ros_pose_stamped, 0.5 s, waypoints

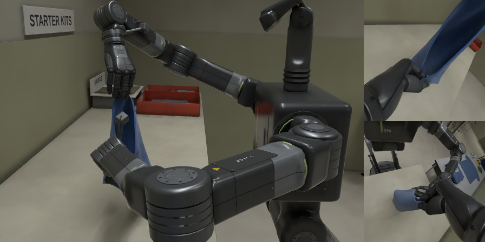R 475 -75 394, 13 -18 -98, -54 81 -22, 0, tips 18 38 125, 22 52 126, 4 50 125, -13 47 122, -27 49 109. L 428 -8 190, -54 -66 -52, -84 47 27, 0, tips 15 -41 125, 20 -52 126, 4 -50 125, -12 -47 122, -27 -49 110. Base. Camera 265 851 602, 4 -96 -29, -100 -5 4
right_pose: {position: {x: 0.4749, y: -0.0746, z: 0.3938}, orientation: {x: -0.286, y: 0.952, z: -0.104, w: 0.035}}
right_gripper: {position: 0.0000}
right_thumb: {thumb_x: 0.0180, thumb_y: 0.0377, thumb_z: 0.1253}
right_index: {index_x: 0.0225, index_y: 0.0516, index_z: 0.1260}
right_middle: {middle_x: 0.0041, middle_y: 0.0498, middle_z: 0.1250}
right_ring: {ring_x: -0.0128, ring_y: 0.0465, ring_z: 0.1215}
right_little: {little_x: -0.0272, little_y: 0.0492, little_z: 0.1092}
left_pose: {position: {x: 0.4281, y: -0.0075, z: 0.1899}, orientation: {x: 0.496, y: -0.718, z: 0.136, w: 0.469}}
left_gripper: {position: 0.0000}
left_thumb: {thumb_x: 0.0150, thumb_y: -0.0406, thumb_z: 0.1251}
left_index: {index_x: 0.0201, index_y: -0.0525, index_z: 0.1261}
left_middle: {middle_x: 0.0039, middle_y: -0.0501, middle_z: 0.1253}
left_ring: {ring_x: -0.0124, ring_y: -0.0473, ring_z: 0.1219}
left_little: {little_x: -0.0273, little_y: -0.0485, little_z: 0.1096}
base: {forward: 0.0000, left: 0.0000, turn_left: 0.000}

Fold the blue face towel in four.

right_pose: {position: {x: 0.4876, y: -0.0864, z: 0.3979}, orientation: {x: -0.203, y: 0.974, z: -0.100, w: 0.032}}
right_thumb: {thumb_x: 0.0179, thumb_y: 0.0639, thumb_z: 0.1143}
right_index: {index_x: 0.0197, index_y: 0.0368, index_z: 0.1203}
right_middle: {middle_x: 0.0045, middle_y: 0.0445, middle_z: 0.1225}
right_little: {little_x: -0.0273, little_y: 0.0494, little_z: 0.1092}
left_pose: {position: {x: 0.4418, y: -0.0031, z: 0.2035}, orientation: {x: 0.519, y: -0.726, z: 0.128, w: 0.433}}
left_gripper: {position: 0.0003}
left_thumb: {thumb_x: 0.0174, thumb_y: -0.0652, thumb_z: 0.1146}
left_index: {index_x: 0.0192, index_y: -0.0381, index_z: 0.1204}
left_middle: {middle_x: 0.0046, middle_y: -0.0435, middle_z: 0.1218}
left_ring: {ring_x: -0.0124, ring_y: -0.0472, ring_z: 0.1219}
